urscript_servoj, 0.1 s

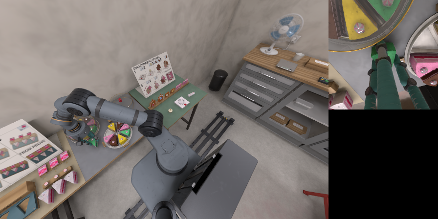R joints 6 -47 58 77 -13 52 3, 559 277 35, 0 0 -100, 40 -92 0, 39. Torso joints 793. Base. Camera -7 117 798, 43 -42 -80, -70 -72 0
servoj([0.1074, -0.8149, 1.0158, 1.3464, -0.2338, 0.9085, 0.0560])
rq_move(177)
set_torso([0.793])
set_base([0.000, 0.000, 0.0000])

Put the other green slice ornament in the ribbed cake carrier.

servoj([0.1068, -0.8085, 0.9177, 1.3677, -0.2604, 0.9984, -0.0591])
rq_move(194)
